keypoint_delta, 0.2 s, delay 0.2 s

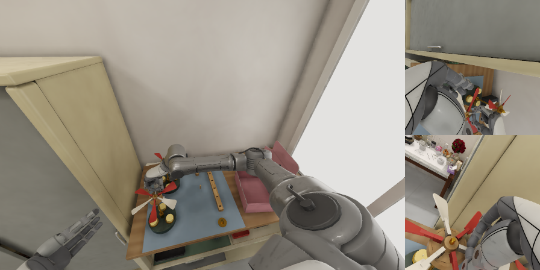R -228 591 397, -5 100 -8, -100 -6 -4, 0, tips 18 42 123, 21 57 124, 7 48 68, -11 46 60. L -320 414 193, 41 1 91, 50 -84 -22, 104, tips 9 10 133, 25 -112 135, 6 -113 135, -11 -113 131. Base. Camera 1626, 0 56 83, 100 0 0

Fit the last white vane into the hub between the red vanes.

R495499501508501501499501494t503508497i501491495m500500500r500500500 L500500500500500500500500500 B500500500
